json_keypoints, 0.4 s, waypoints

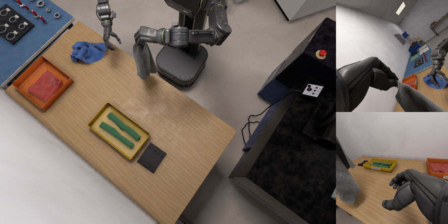R 561 -165 1002, 1 71 -71, 100 -1 0, 40, tips 12 13 105, 18 65 105, 3 66 105, -10 66 102, -23 67 92. L 602 77 1296, 19 -54 -82, -28 77 -57, 0, tips 11 -33 105, 18 -41 105, 4 -42 106, -10 -38 102, -23 -40 92. Base. Camera 1013 501 2095, -24 -16 -96, -55 84 0
{"right": {"points": [560.7, -249.9, 1086.9, 531.5, -164.8, 1002.1, 591.2, -165.3, 1002.1], "thumb": [12.5, 13.1, 104.6], "index": [18.1, 65.4, 105.4], "middle": [3.1, 65.6, 104.9], "ring": [-10.4, 65.9, 102.1], "little": [-23.4, 67.3, 91.9]}, "left": {"points": [578.2, 141.9, 1394.8, 598.8, 84.9, 1290.7, 604.4, 69.5, 1302.2], "thumb": [10.8, -33.1, 104.7], "index": [18.3, -40.6, 105.1], "middle": [3.5, -41.7, 106.3], "ring": [-10.1, -38.2, 102.3], "little": [-23.4, -39.7, 92.2]}, "base": [0.0, 0.0, 0.000]}

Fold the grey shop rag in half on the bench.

{"right": {"points": [560.7, -249.9, 1086.9, 531.4, -164.8, 1002.1, 591.4, -165.3, 1002.1], "thumb": [12.6, 12.9, 104.6], "index": [18.1, 65.5, 105.3], "middle": [3.2, 65.6, 104.8], "ring": [-10.3, 66.1, 102.1], "little": [-23.4, 67.5, 91.9]}, "left": {"points": [578.2, 142.0, 1394.8, 598.8, 84.9, 1290.8, 604.4, 69.5, 1302.3], "thumb": [18.3, -71.2, 81.0], "index": [14.9, -19.0, 93.1], "middle": [4.2, -28.7, 99.1], "ring": [-10.5, -39.0, 102.2], "little": [-23.4, -40.1, 92.2]}, "base": [-0.1, 0.1, 0.000]}
